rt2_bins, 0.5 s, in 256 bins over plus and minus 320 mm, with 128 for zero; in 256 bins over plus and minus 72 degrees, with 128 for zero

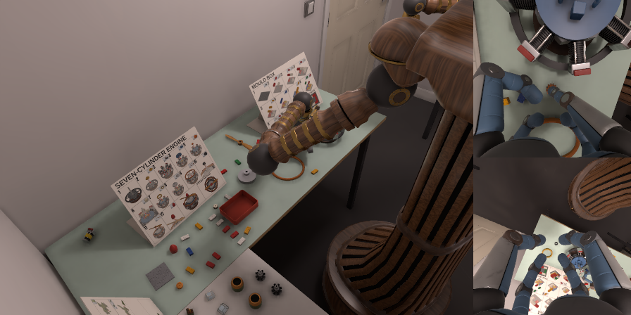R 435 -301 1116, 0 0 -100, 10 100 0, 43, tips 0 -32 179, 32 0 179, 0 31 179, -32 0 179. L 518 132 830, 5 -18 -98, -45 -88 14, 15, tips 0 1 179, 34 0 132, 0 -34 132, -34 0 132. Base. Camera -409 981 1965, 64 -32 -70, -52 -85 -9

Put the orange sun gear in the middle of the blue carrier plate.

0 128 128 128 128 128 128 199 128 128 128 128 128 128 128 128 128 128 128 128 118 129 128 128 128 128 224 128 128 128 128 128 128 128 128 128 128 128 128 128 128 128
